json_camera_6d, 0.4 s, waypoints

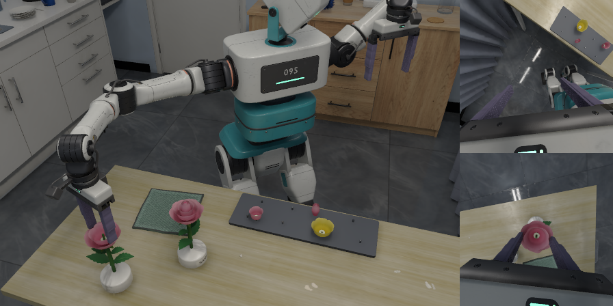R -328 197 1075, 4 80 60, -78 -35 52, 73. L 490 -254 1315, 4 80 59, -94 24 -26, 128. Base. Camera 994, -4 -80 -59
{"right": {"position": [-0.328, 0.197, 1.075], "rotation": [-0.622, 0.486, -0.613, -0.782, -0.348, 0.518], "gripper": 0.073}, "left": {"position": [0.490, -0.254, 1.315], "rotation": [0.350, 0.545, -0.762, -0.936, 0.238, -0.260], "gripper": 0.128}, "base": [0.000, 0.000, 0.000]}

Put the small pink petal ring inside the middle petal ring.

{"right": {"position": [-0.289, 0.149, 1.053], "rotation": [-0.616, 0.489, -0.618, -0.787, -0.342, 0.514], "gripper": 0.073}, "left": {"position": [0.490, -0.254, 1.315], "rotation": [0.350, 0.545, -0.762, -0.936, 0.238, -0.260], "gripper": 0.128}, "base": [0.000, 0.000, 0.000]}
